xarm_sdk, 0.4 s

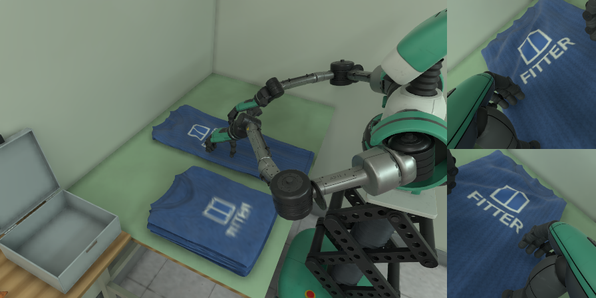R 584 -91 50, 0 11 -99, 99 12 1, 65, tips 15 7 125, 21 87 125, 4 86 125, -13 87 122, -28 89 109. L 584 85 46, -1 -10 -100, -99 13 -1, 64, tips 15 -7 124, 21 -87 126, 4 -86 125, -13 -87 122, -28 -89 109. Base. Camera 245 925 792, 29 -72 -63, -90 -43 8
right.set_servo_cartesian([583.8, -91.2, 50.2, 179.6, -6.0, 96.7])
right.set_gripper_position(572)
right.move_thumb(15.2, 6.9, 124.7)
right.move_index(20.7, 86.7, 125.3)
right.move_middle(3.7, 86.3, 125.5)
right.move_ring(-12.7, 86.8, 121.5)
right.move_little(-27.7, 88.7, 109.3)
left.set_servo_cartesian([583.7, 85.2, 45.8, -179.7, -5.7, -97.4])
left.set_gripper_position(567)
left.move_thumb(14.6, -7.3, 124.1)
left.move_index(20.9, -86.6, 125.5)
left.move_middle(3.8, -86.2, 124.9)
left.move_ring(-12.8, -87.2, 121.8)
left.move_little(-27.8, -89.1, 109.3)
base.move(0.0, 0.0, 0.0)

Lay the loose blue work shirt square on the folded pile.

right.set_servo_cartesian([584.9, -91.2, 29.6, 179.4, -6.1, 96.7])
right.move_thumb(15.2, 7.2, 124.7)
right.move_index(20.7, 86.4, 125.3)
right.move_middle(3.7, 86.1, 125.5)
right.move_ring(-12.7, 86.5, 121.6)
right.move_little(-27.5, 87.9, 109.3)
left.set_servo_cartesian([585.7, 85.4, 24.7, -179.4, -5.7, -97.3])
left.move_thumb(14.6, -7.6, 124.0)
left.move_index(20.8, -86.2, 124.7)
left.move_middle(3.8, -86.4, 124.9)
left.move_ring(-12.8, -86.8, 121.8)
left.move_little(-27.7, -89.1, 109.4)
base.move(0.0, 0.1, 0.0)
